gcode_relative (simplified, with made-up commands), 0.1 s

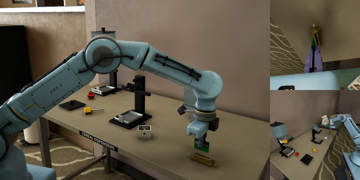R 294 -595 795, 1 0 -100, 92 -39 1, 2. Base. Camera -435 -568 1202, 92 25 -31, 27 -96 0

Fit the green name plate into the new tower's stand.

G91 G1 X8.5 Y11.4 Z14.3 A0.0 B0.0 C0.0 S0.0
